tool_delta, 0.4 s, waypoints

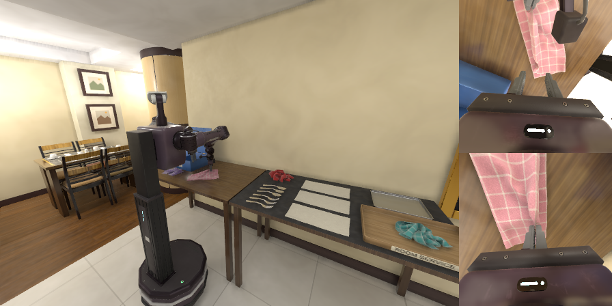R -195 590 1565, -2 98 21, -11 -21 97, 2. L -350 494 1576, 10 99 -2, -23 0 -97, 41. Base. Camera 656, -1 26 96, 100 3 0

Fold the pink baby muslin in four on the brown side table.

R499502516486500500498 L499500500500500499500 B500499500
